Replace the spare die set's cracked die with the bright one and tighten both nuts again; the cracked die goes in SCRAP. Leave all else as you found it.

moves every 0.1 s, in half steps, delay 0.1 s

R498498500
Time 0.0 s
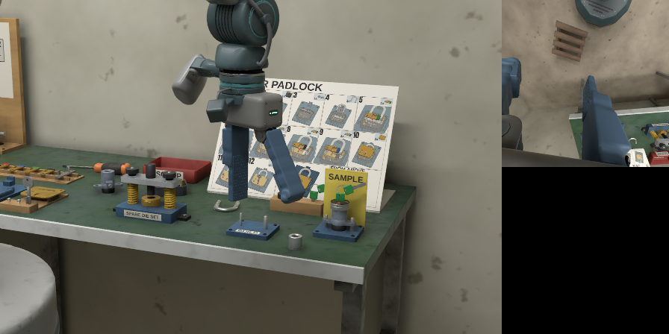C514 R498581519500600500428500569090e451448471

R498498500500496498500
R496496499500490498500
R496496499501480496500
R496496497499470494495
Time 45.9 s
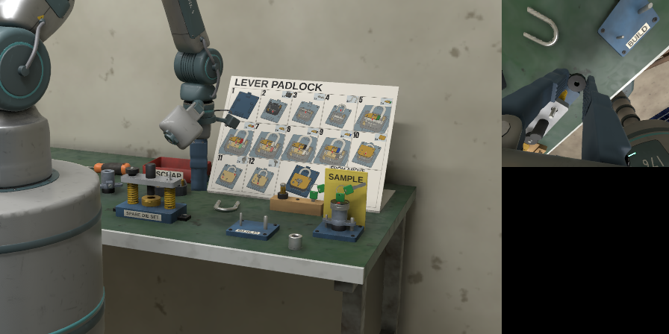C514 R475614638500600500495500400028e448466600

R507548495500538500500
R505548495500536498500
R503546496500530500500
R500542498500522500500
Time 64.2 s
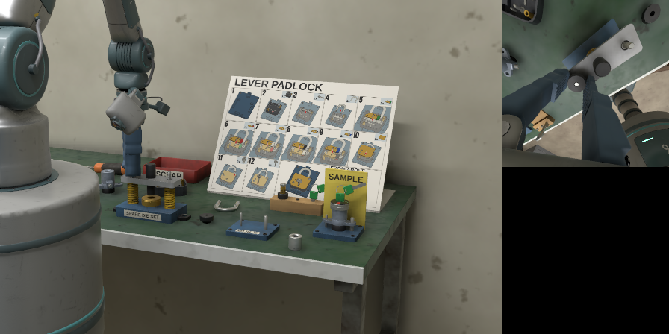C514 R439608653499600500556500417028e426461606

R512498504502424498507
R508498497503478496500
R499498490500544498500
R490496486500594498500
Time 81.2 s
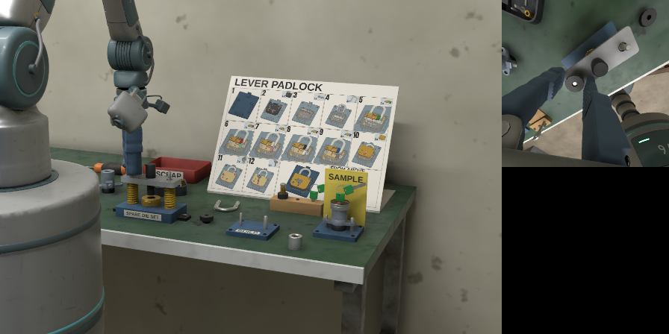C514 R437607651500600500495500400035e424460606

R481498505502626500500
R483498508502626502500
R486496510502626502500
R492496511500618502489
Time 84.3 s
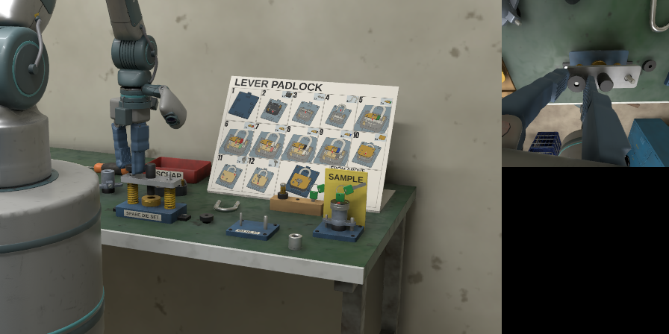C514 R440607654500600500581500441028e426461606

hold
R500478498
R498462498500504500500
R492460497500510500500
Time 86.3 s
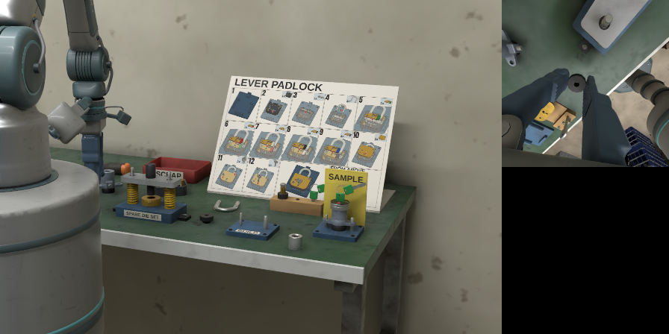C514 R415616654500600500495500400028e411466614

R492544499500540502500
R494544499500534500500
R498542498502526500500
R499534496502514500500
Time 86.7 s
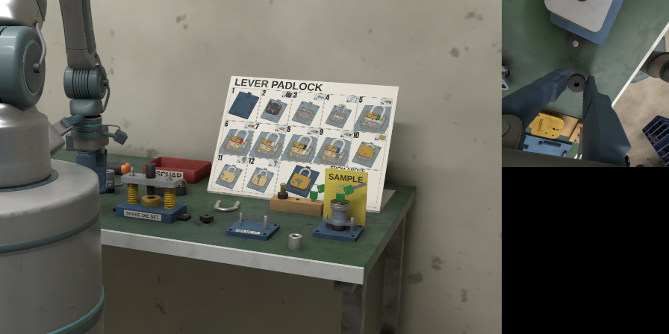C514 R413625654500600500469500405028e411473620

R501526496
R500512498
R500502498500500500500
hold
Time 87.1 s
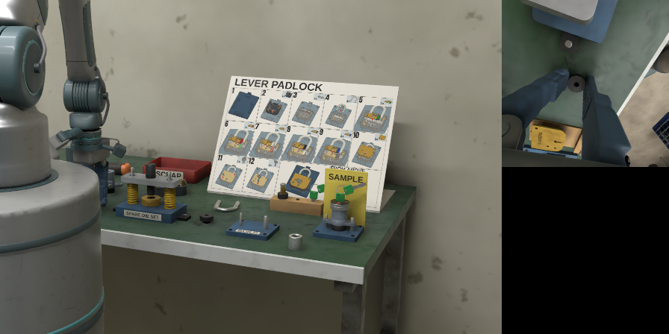C514 R413630654500600500465500406028e411475622

hold
R500500498500500500510
R500500498500500500508
hold
hold
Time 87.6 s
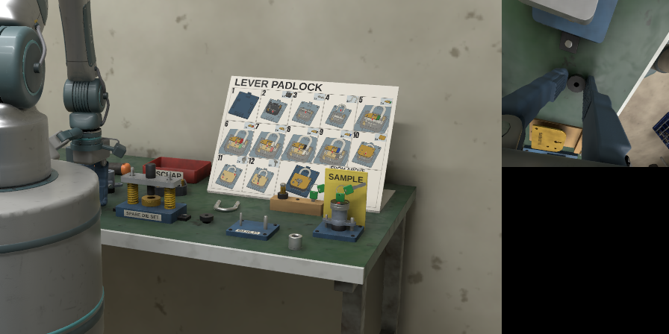C514 R413630654500600500465500406036e411476622

R500496498
R501480496
R501458492
R507428491500500500503
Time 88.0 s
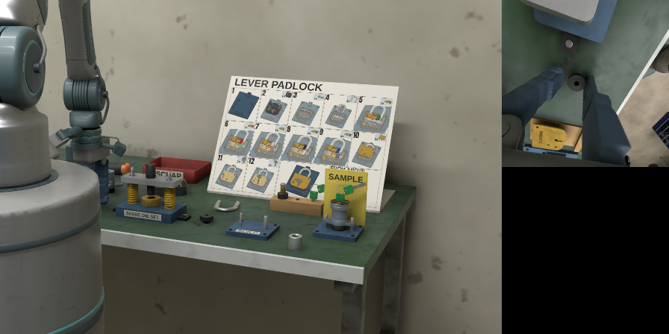C514 R413625654500600500465500406036e411473620

R517410490500500500507
R542406488
R565416481500500500512
R590438478
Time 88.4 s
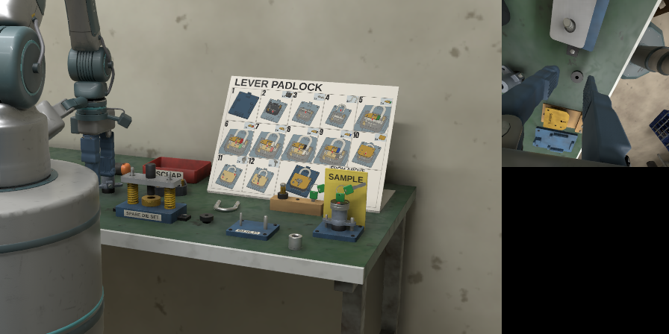C514 R421609652500600501465500406048e415460608

R600462475
R603488474
R594506475
R567528481
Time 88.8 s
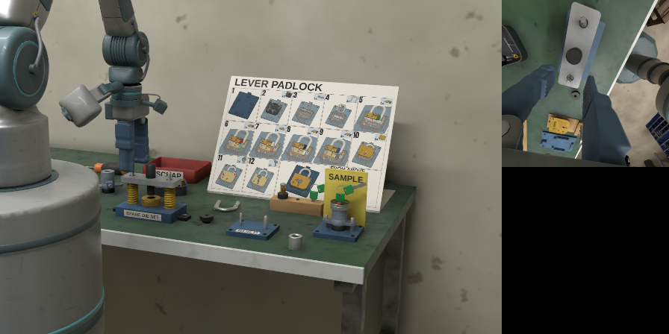C514 R441605647499600500465500406048e426458602

R538540491
R514538498
R506524503
R500510502
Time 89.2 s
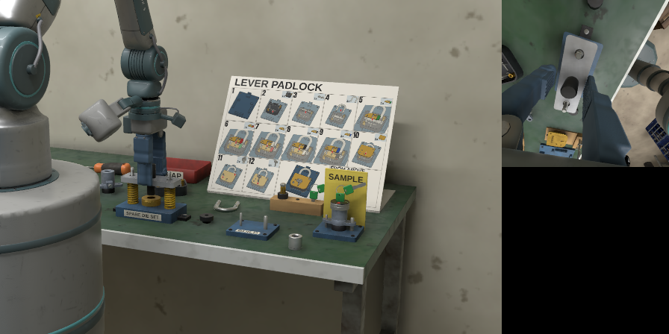C514 R446613647500600500465500406048e431463606

R500502500
hold
R500500498500500500484
hold
hold
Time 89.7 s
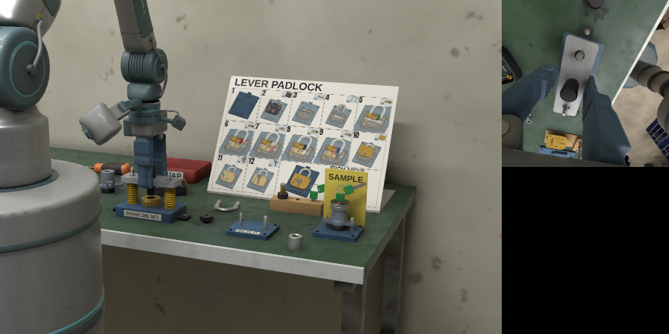C514 R446613647500600500465500406045e431463607

hold
hold
hold
R498482498
R498464498
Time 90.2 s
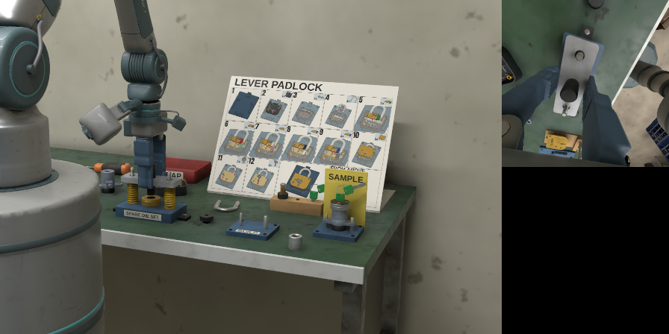C514 R446612647500600500465500406041e431463606

R500448500
R504444503
R515456520
R527476538
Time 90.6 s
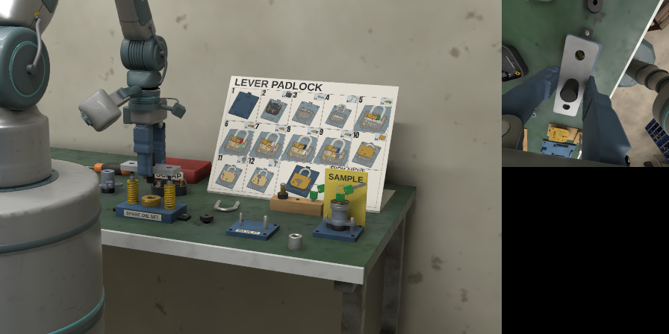C514 R446604648500600500465500406041e429458601

R540508558
R547536567
R547560567
R539572556
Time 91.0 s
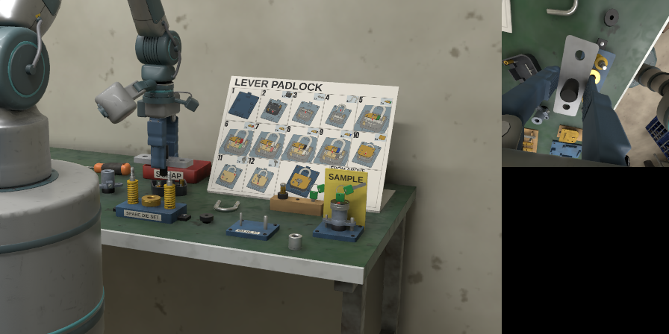C514 R455607660499600499465499406041e434468610

R523574536
R512566516
R504546503
R500526498
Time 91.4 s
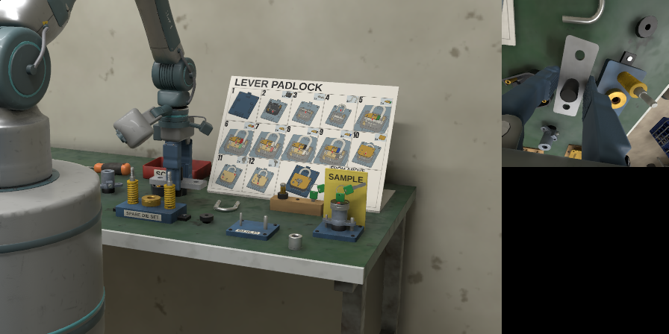C514 R459622667500600499465499406041e439479618

R500508498
hold
R500498498
hold
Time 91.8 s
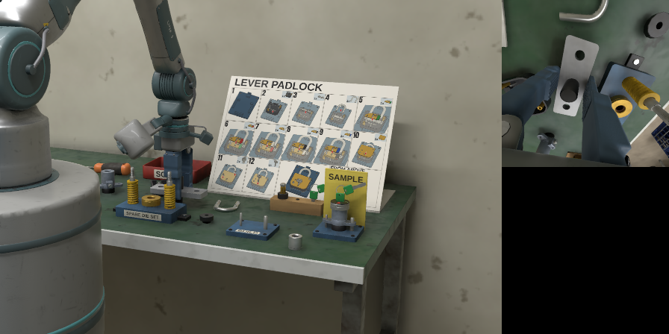C514 R459625667500600500465500406041e439480618

R500500498500500500510
R500500498500500500508
hold
hold
R498496498
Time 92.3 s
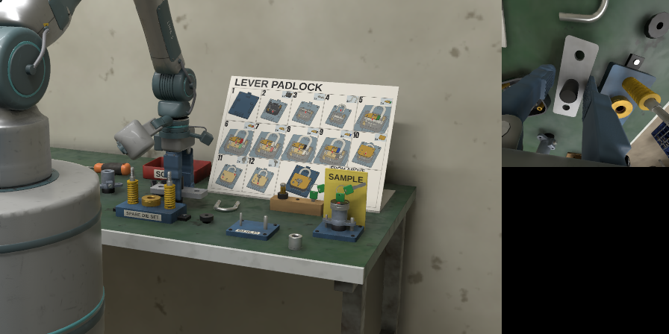C514 R459625667500600500465500406049e439480619

R499482496
R497464494
R495438491
R492422487
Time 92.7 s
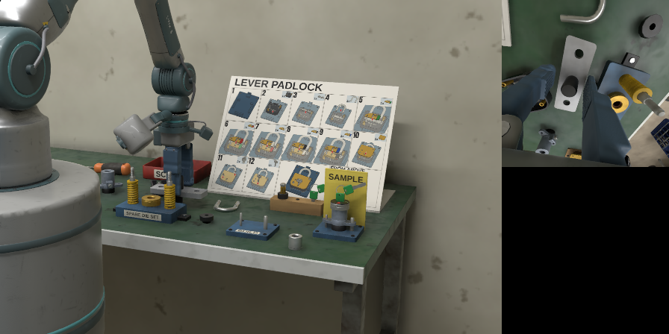C514 R459619666500600500465500406049e438476616

R481422473
R472440456
R458474438
R449506428
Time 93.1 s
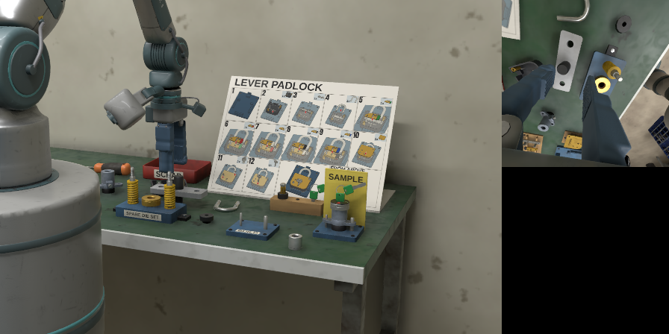C514 R454607658500600500465500406049e433464607

R451538431
R461556444
R479564465
R490558484
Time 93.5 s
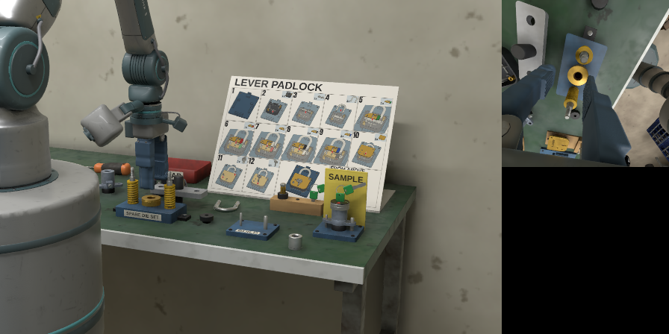C514 R446617647500600500465500406049e432466609

R498540498
R502522502
R502508502
hold
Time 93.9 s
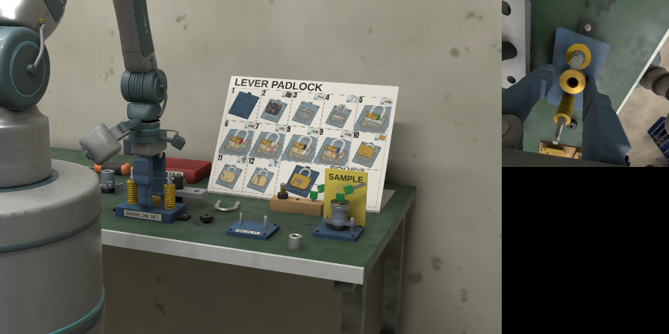C514 R446624647500600500465500406049e433471613

hold
R500496498500500500484
hold
hold
hold
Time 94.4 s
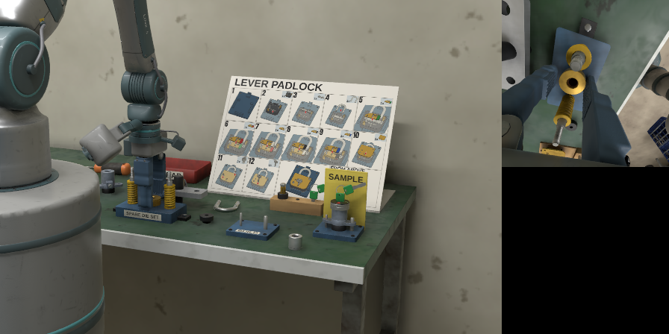C514 R446624647500600500465500406041e433471613

hold
hold
R500478498502500500490
R500456500
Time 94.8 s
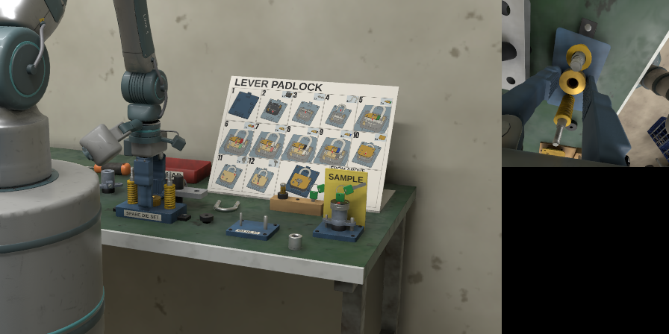C514 R446623647500600500465500406041e433470613

R502424502
R501406508
R497406524
R488424543
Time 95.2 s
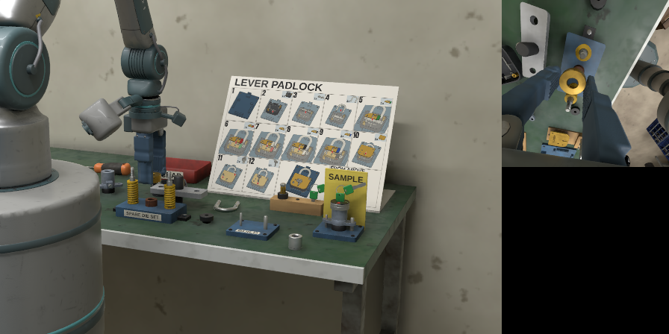C514 R446606649500600501465501406041e429460603

R471460567
R451496580
R434532582
R430552571
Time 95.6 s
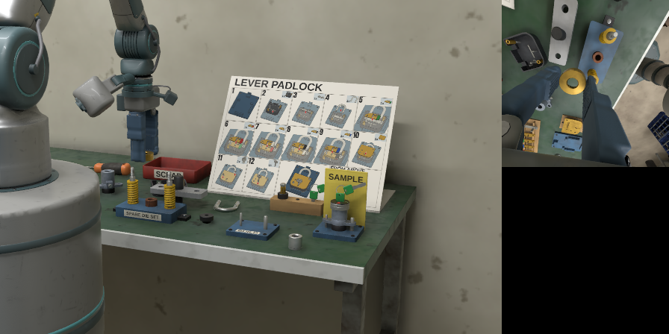C514 R437604664500600499465499406041e423463609

R432574551502500500500
R441586534
R459590519
R479582507
